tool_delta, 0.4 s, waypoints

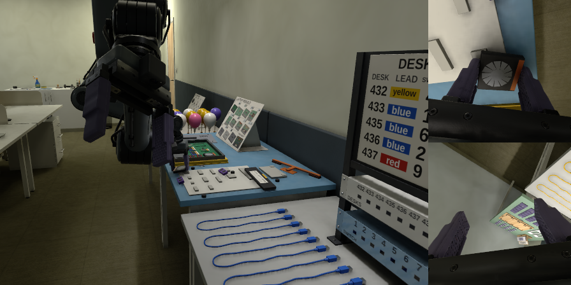R -102 100 380, 8 74 -67, 61 49 62, 94. L -148 460 1336, 13 99 7, -98 12 14, 55. Base. Camera 490, 0 25 97, 100 -1 0

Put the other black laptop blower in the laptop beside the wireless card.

R500500500 L415492463492511556490 B500500500
